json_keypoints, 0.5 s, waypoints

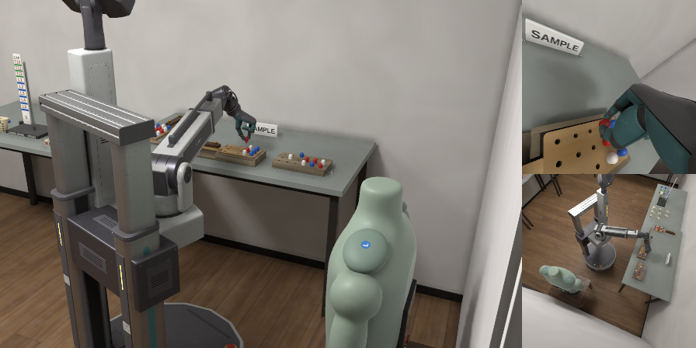R 666 225 873, 1 -1 -100, 91 -42 1, 0, tips 15 35 121, 17 60 122, 7 32 70, -7 29 64, -17 31 57. Base. Camera -931 -1347 1673, 67 62 -40, 69 -73 2
{"arm": {"points": [664.5, 225.4, 993.3, 656.6, 228.9, 873.2, 674.7, 220.5, 873.4], "thumb": [15.3, 35.2, 121.3], "index": [17.1, 60.4, 122.0], "middle": [6.9, 32.4, 70.1], "ring": [-7.5, 28.7, 64.5], "little": [-16.5, 30.9, 56.6]}, "base": [0.0, 0.0, 0.000]}

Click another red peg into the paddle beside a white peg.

{"arm": {"points": [660.7, 233.8, 969.8, 652.3, 237.8, 849.7, 670.4, 229.4, 849.8], "thumb": [16.3, 42.1, 119.4], "index": [16.1, 54.3, 121.0], "middle": [6.9, 32.3, 70.1], "ring": [-7.7, 28.7, 62.9], "little": [-15.8, 31.1, 57.3]}, "base": [0.1, 0.0, 0.000]}
